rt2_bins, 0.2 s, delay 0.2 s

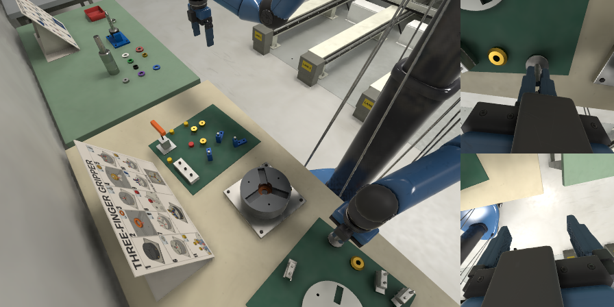R 243 -703 227, 0 0 -100, 0 -100 0, 94. L 358 160 67, -1 0 -100, 0 -100 0, 11. Base. Camera 698 161 763, -31 -49 -82, -81 58 -5

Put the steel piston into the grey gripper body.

0 128 128 128 128 128 128 0 138 97 144 128 128 128 232 128 128 128
